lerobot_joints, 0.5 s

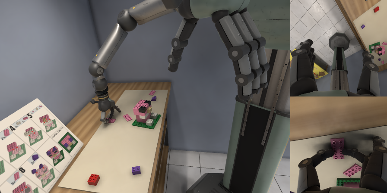R joints 63 68 -108 70 -46 3 -120, 411 -580 14, -1 -1 -100, -81 -58 1, 17, tips 0 -20 129, 23 90 139, 0 15 130, -23 92 138. L joints 132 19 -110 114 -69 34 -86, 440 51 453, 0 0 -100, 0 -100 0, 126, tips 0 76 145, 23 -74 147, 0 -74 147, -23 -74 147. Torso joints 886. Base. Camera 673 204 555, -50 -73 -46, -79 60 -11
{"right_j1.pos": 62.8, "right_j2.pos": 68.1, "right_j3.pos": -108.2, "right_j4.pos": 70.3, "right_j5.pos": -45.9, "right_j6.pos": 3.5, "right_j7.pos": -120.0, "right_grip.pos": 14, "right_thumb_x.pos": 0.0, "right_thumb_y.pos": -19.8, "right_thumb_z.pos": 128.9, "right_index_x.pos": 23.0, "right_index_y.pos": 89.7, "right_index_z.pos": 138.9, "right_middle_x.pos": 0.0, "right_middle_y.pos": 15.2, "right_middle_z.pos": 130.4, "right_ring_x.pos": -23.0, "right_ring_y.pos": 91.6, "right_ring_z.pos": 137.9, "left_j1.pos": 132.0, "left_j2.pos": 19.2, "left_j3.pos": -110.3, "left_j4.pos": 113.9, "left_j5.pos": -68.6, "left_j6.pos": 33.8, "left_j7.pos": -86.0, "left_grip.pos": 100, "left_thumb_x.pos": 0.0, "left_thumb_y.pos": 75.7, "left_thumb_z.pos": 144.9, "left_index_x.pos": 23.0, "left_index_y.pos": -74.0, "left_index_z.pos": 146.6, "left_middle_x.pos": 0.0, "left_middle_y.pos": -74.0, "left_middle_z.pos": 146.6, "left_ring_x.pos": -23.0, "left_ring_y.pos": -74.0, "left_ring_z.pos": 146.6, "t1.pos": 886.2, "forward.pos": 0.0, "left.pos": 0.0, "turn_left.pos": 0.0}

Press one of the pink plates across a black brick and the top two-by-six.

{"right_j1.pos": 68.1, "right_j2.pos": 75.3, "right_j3.pos": -106.0, "right_j4.pos": 81.2, "right_j5.pos": -52.7, "right_j6.pos": -0.5, "right_j7.pos": -118.9, "right_grip.pos": 2, "right_thumb_x.pos": 0.0, "right_thumb_y.pos": -17.8, "right_thumb_z.pos": 127.8, "right_index_x.pos": 23.0, "right_index_y.pos": 87.7, "right_index_z.pos": 139.9, "right_middle_x.pos": 0.0, "right_middle_y.pos": 13.1, "right_middle_z.pos": 129.4, "right_ring_x.pos": -23.0, "right_ring_y.pos": 88.0, "right_ring_z.pos": 139.1, "left_j1.pos": 132.0, "left_j2.pos": 19.3, "left_j3.pos": -110.3, "left_j4.pos": 114.0, "left_j5.pos": -68.6, "left_j6.pos": 33.8, "left_j7.pos": -85.9, "left_grip.pos": 100, "left_thumb_x.pos": 0.0, "left_thumb_y.pos": 75.7, "left_thumb_z.pos": 144.9, "left_index_x.pos": 23.0, "left_index_y.pos": -74.0, "left_index_z.pos": 146.6, "left_middle_x.pos": 0.0, "left_middle_y.pos": -74.0, "left_middle_z.pos": 146.6, "left_ring_x.pos": -23.0, "left_ring_y.pos": -74.0, "left_ring_z.pos": 146.6, "t1.pos": 886.2, "forward.pos": 0.0, "left.pos": -0.1, "turn_left.pos": 0.0}
